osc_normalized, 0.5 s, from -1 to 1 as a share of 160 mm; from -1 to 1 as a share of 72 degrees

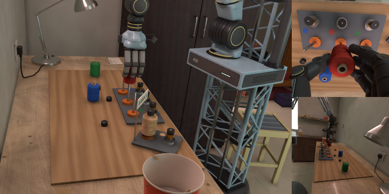R 529 -64 178, 0 0 -100, 29 96 0, 47, tips 0 -34 176, 30 27 177, 0 37 178, -30 27 177. Camera 1171 1009 623, -52 -75 -41, -85 52 11

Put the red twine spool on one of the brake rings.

[0.000, 0.001, -0.250, 0.000, 0.000, 0.000, 0.57, 0.000, -0.026, 0.002, 0.000, 0.014, 0.000, 0.000, 0.013, 0.000, 0.000, 0.014, 0.000]
